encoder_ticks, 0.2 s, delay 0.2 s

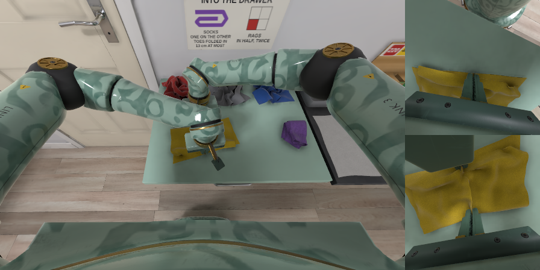R joints 95 3 -110 71 -106 86 32, 493 9 775, -15 -1 -99, -17 99 2, 3. L joints 90 10 -108 108 -141 91 -94, 390 -8 775, 12 0 -99, -17 99 -2, 3. Torso joints 254. Base. Head 0 60. Camera 168 0 1271, 50 0 -87, 0 -100 0
3125,2081,796,2853,836,3023,2407,3,3075,2162,822,3278,444,3089,980,3,254,0,0,2048,2047,2734

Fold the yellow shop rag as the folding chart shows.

3139,2085,800,2867,840,3033,2409,2,3091,2165,827,3297,447,3100,987,1,254,0,0,2048,2047,2735
